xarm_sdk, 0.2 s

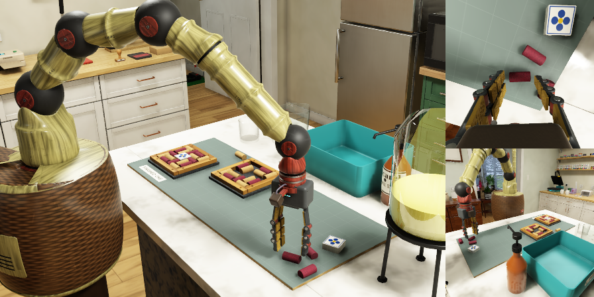R 173 -686 58, 0 0 -100, 2 -100 0, 56. Base. Camera -879 -1191 832, 76 51 -40, 54 -84 -5
arm.set_servo_cartesian([172.7, -686.0, 57.9, -179.8, 0.3, 0.9])
arm.set_gripper_position(363)
base.move(0.0, 0.0, 0.0)

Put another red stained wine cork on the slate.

arm.set_servo_cartesian([173.0, -686.3, 45.7, -179.7, 0.3, 0.9])
arm.set_gripper_position(259)
base.move(0.0, -0.1, 0.0)
